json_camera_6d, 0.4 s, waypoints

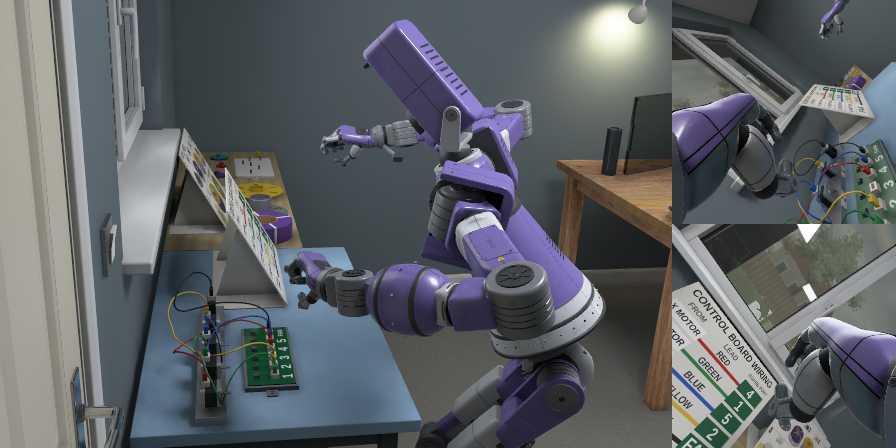R -20 -182 2108, -70 57 44, -71 -51 -48, 14, tips 17 27 106, 17 67 108, 7 43 74, -10 40 66. L -79 128 1499, -55 50 67, 17 85 -49, 14, tips 17 -27 106, 17 -67 108, 6 -43 75, -10 -40 66. Base. Camera 843, 3 -95 -32
{"right": {"position": [-0.020, -0.182, 2.108], "rotation": [0.045, 0.645, -0.763, -0.714, -0.513, -0.476], "gripper": 0.014, "thumb": [0.017, 0.027, 0.106], "index": [0.017, 0.067, 0.108], "middle": [0.007, 0.043, 0.074], "ring": [-0.010, 0.040, 0.066]}, "left": {"position": [-0.079, 0.128, 1.499], "rotation": [0.819, 0.152, 0.553, 0.173, 0.854, -0.491], "gripper": 0.014, "thumb": [0.017, -0.027, 0.106], "index": [0.017, -0.067, 0.108], "middle": [0.006, -0.043, 0.075], "ring": [-0.010, -0.040, 0.066]}, "base": [0.000, 0.000, 0.000]}

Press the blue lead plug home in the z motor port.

{"right": {"position": [-0.021, -0.181, 2.108], "rotation": [0.047, 0.648, -0.761, -0.715, -0.510, -0.479], "gripper": 0.014, "thumb": [0.017, 0.026, 0.107], "index": [0.017, 0.068, 0.107], "middle": [0.007, 0.043, 0.074], "ring": [-0.010, 0.041, 0.066]}, "left": {"position": [-0.076, 0.128, 1.496], "rotation": [0.821, 0.144, 0.553, 0.175, 0.857, -0.484], "gripper": 0.014, "thumb": [0.017, -0.027, 0.106], "index": [0.017, -0.067, 0.108], "middle": [0.006, -0.043, 0.075], "ring": [-0.010, -0.040, 0.066]}, "base": [0.000, 0.000, 0.000]}
